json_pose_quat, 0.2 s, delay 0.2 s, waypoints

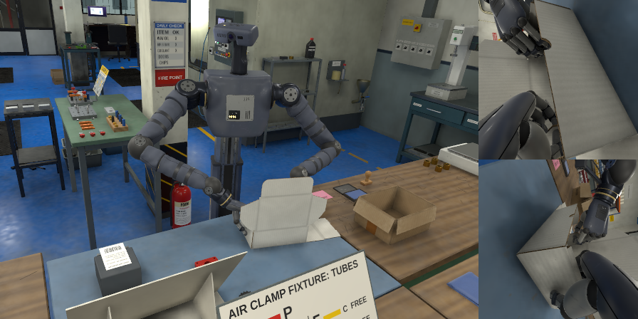R 512 -31 38, 54 15 -83, -14 99 9, 7, tips 15 41 121, 20 63 125, 4 63 124, -12 62 121, -28 62 109. L 513 174 41, 59 31 -74, -46 89 0, 0, tips 16 -38 105, 19 -52 108, 7 -45 62, -10 -43 56, -22 -41 51. Base. Camera 1613 -344 851, -89 21 -41, 20 98 6
{"right": {"position": [0.512, -0.031, 0.038], "rotation": [0.284, -0.054, 0.955, 0.061], "gripper": 0.007, "thumb": [0.015, 0.041, 0.121], "index": [0.020, 0.063, 0.125], "middle": [0.004, 0.063, 0.124], "ring": [-0.012, 0.062, 0.121], "little": [-0.028, 0.062, 0.109]}, "left": {"position": [0.513, 0.174, 0.041], "rotation": [0.348, -0.221, 0.907, 0.086], "gripper": 0.000, "thumb": [0.016, -0.038, 0.105], "index": [0.019, -0.052, 0.108], "middle": [0.007, -0.045, 0.062], "ring": [-0.010, -0.043, 0.056], "little": [-0.022, -0.041, 0.051]}, "base": [0.000, 0.000, 0.000]}

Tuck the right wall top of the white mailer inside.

{"right": {"position": [0.513, -0.031, 0.038], "rotation": [0.283, -0.053, 0.956, 0.062], "gripper": 0.000, "thumb": [0.020, 0.064, 0.110], "index": [0.020, 0.046, 0.119], "middle": [0.004, 0.056, 0.121], "ring": [-0.012, 0.057, 0.119], "little": [-0.028, 0.061, 0.108]}, "left": {"position": [0.514, 0.176, 0.036], "rotation": [0.345, -0.221, 0.908, 0.089], "thumb": [0.020, -0.055, 0.094], "index": [0.023, -0.035, 0.095], "middle": [0.007, -0.045, 0.063], "little": [-0.021, -0.041, 0.051]}}
